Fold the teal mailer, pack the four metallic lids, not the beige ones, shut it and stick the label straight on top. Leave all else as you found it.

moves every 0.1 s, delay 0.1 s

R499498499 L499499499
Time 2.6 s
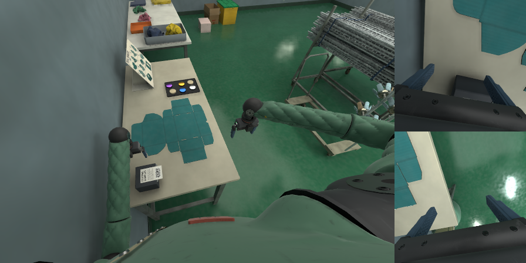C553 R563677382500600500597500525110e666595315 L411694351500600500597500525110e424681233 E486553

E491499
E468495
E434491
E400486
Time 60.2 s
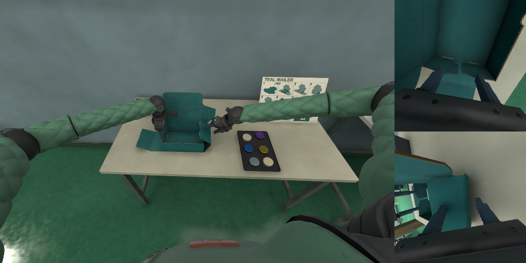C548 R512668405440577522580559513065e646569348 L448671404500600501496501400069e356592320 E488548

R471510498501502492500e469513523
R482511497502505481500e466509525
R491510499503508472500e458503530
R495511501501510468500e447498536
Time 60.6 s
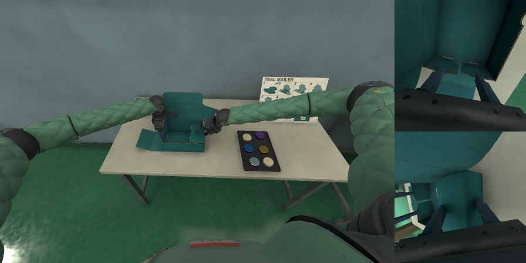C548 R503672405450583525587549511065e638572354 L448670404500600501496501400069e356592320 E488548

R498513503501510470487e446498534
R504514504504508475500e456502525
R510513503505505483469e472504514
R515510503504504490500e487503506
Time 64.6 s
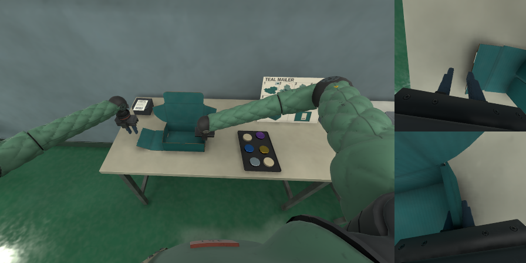C548 R510687407501594535600500497009e619575366 L400678407507600500600493495030e339598297 E488548

L507521500
L510510498
L512499498502500493500
L514493499504501483500
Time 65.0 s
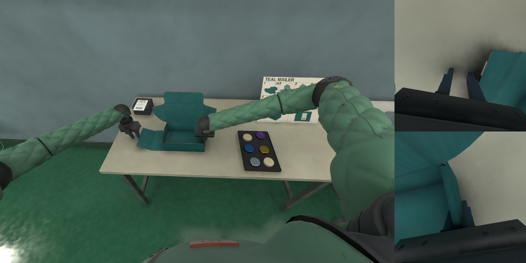C548 R510687407501594535600500497009e619575366 L402689407507600500600493497030e342603297 E488548

L513488499506501480500e495510486
L514484499507501484536e495506488
L514481499507501489500
L514481499507501493500
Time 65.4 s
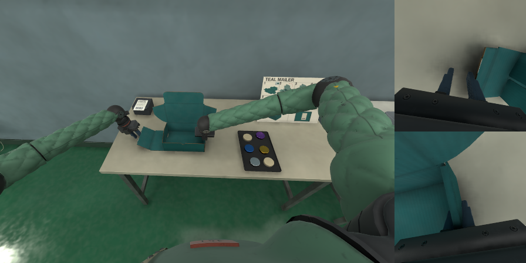C548 R510687407501594535600500497009e619575366 L407684407529595507596471494030e339605291 E488548

L514480499508501494500
L517477500509501495500
L523475500508501496500
L533473499506501496500
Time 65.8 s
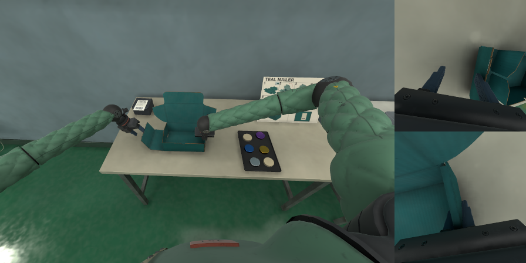C548 R510687407501593536600500497009e619575366 L414675407539590518592463489065e335605286 E488548

L540475499504501495500
L539480499502502493500e511505512
L540488499500503489500
L545497498500504486500
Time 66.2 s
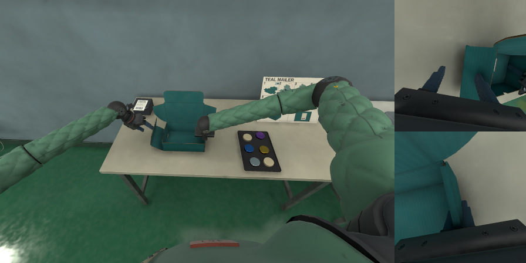C548 R510687407501594535600500497009e619575366 L427667407545587522589458486065e337606287 E488548

L548505497500504486500
L546508497500503490500
L543510497e523518515
L538510497e521511517
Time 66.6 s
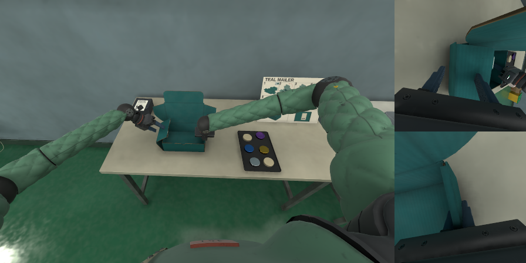C548 R510687407501594535600500497009e619575366 L448668407561577519579441481066e346616292 E488548

L527510496501498508500
L516510496503495520500
L509510498504492529500
L507512500503491532486
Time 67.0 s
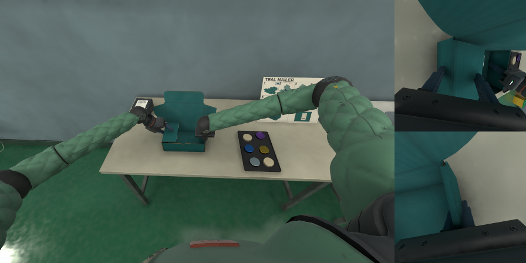C548 R510687407501594535600500497009e619575366 L456672406551583522586452483066e348614296 E488548

L502513502504491528500
L497515504506493522469
L494514503506495515500
L494514503503498507490
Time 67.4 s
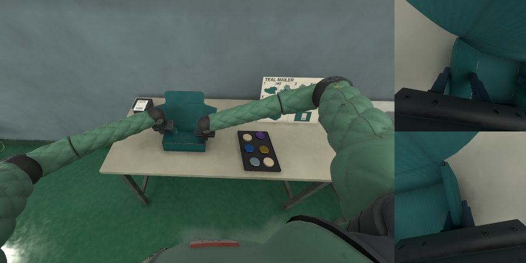C548 R511687407502594535600500496009e618575366 L454677408506594534600496495037e356610308 E488548

L490514503502499503490
L488511503502500500490
L488510502501500499482
L492508501
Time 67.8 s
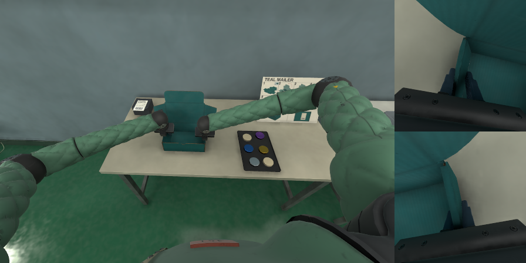C548 R510687407501594535600500496009e618575366 L451680409501593537600500496016e355612307 E488548

L497509501500500500496
L497515501
L498520500e507507502
L498521499
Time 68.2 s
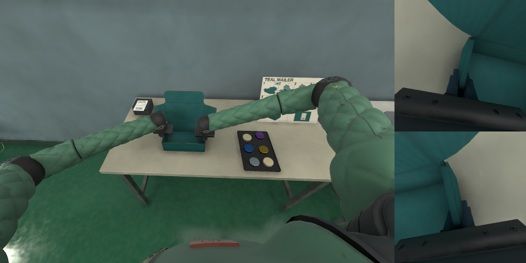C548 R510687408501594535600500496009e618575367 L450683410502593538600500496010e355612307 E488548

L498520499
R500502500503500500500 L499520499
L499521499500500500496
L498519499500500500508
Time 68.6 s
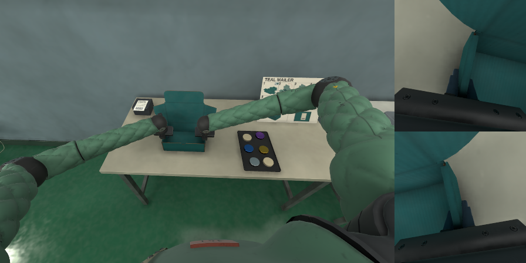C548 R510687408501594535600500496009e618575367 L450687410501593537600500497010e356614307 E488548

hold
hold
hold
hold
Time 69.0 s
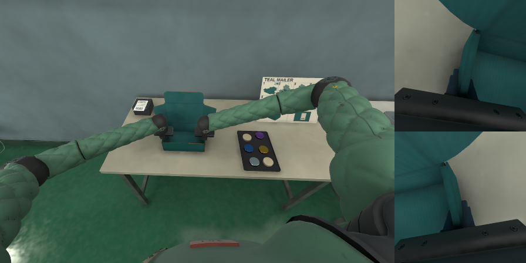C547 R510687409501594535600500496009e617575368 L450687410501594535600500497010e357614308 E488548

R499499500500500500500 L499499500500500500500
hold
R500499500 L500500501
hold
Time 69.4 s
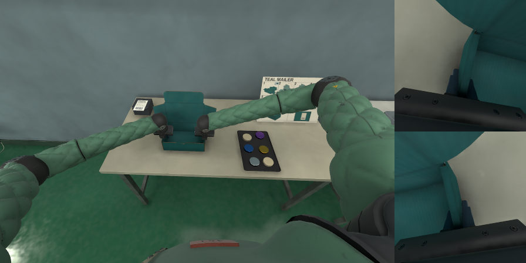C548 R510687408501594534600500496009e618575366 L450687409501594533600500497010e357613307 E488548

hold
R500497498500500500500 L500497498500500500500
hold
hold
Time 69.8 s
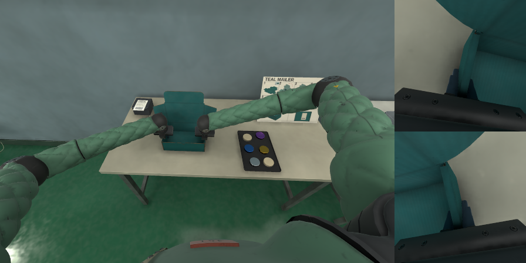C548 R510687407501594533600500496009e618574366 L450686409501594533600501497010e357613307 E488548

hold
hold
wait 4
R500498499500500500517 L499498499500500500516
hold
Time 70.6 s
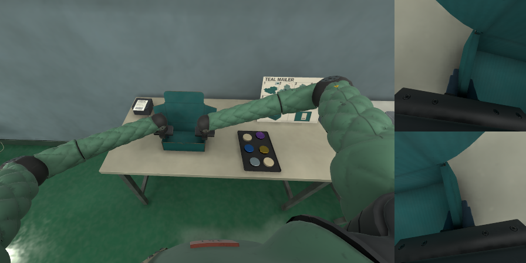C548 R510687407501594534600500496009e618574366 L450686409501594534600501497010e357613307 E488548

hold
R500499499 L499499499
hold
R500488498503500500500 L499488498503500499500
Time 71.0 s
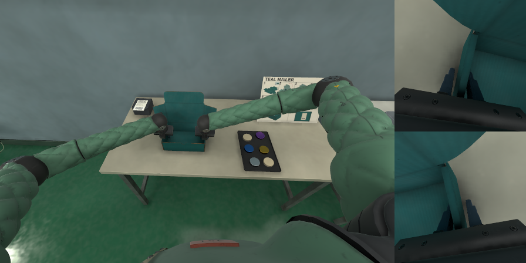C548 R510686407501594534600500496026e618574366 L450686409501594534600501497026e357613307 E488548

R500472495 L498473496
R499456487499500500500e508480500 L497457488499500500500
R499445480494500500500e507472501 L498446481494500500500
R514447477493500500500e522472492 L492447477493500500500
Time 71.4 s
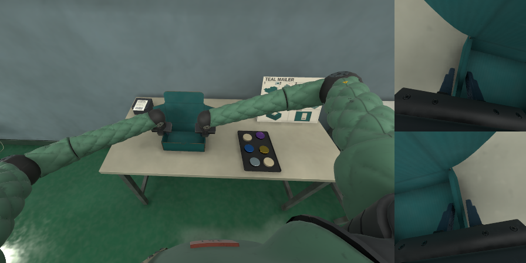C548 R510674403501594534600500496026e622570365 L450674406501594534600500496026e353610305 E488548

R536459477496500500540e538477480 L482459478
R553472479499500500540e550483469 L477467480499507500500
R560478482500500500540e552486463 L475468481500516500525
R563485485497505500540e551489460 L472467486500526500500
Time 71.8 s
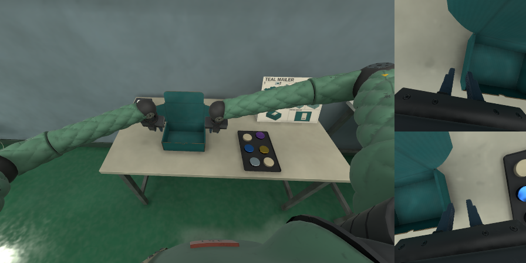C548 R529657394501595530600500496049e643558352 L441655397504595530599500486026e341598300 E488548

R565489488494511501521e547492458 L469469492500534499500
R565493489491519503500e543495457 L467470503501538498500
R565496489488525504500e538495458 L466473512501539498500
R565502489487528504500e533497460 L466476519501539499500
